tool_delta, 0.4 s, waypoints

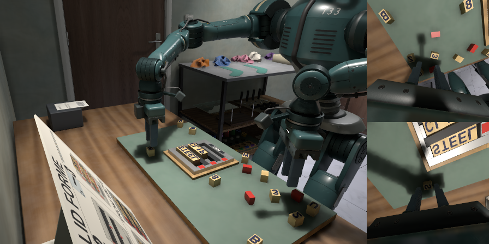R -82 350 695, 1 100 1, 40 1 -91, 32. L 244 319 479, 0 100 0, 8 0 100, 32. Base. Camera 423, 1 39 92, 100 -4 0

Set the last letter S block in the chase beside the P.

R500499519
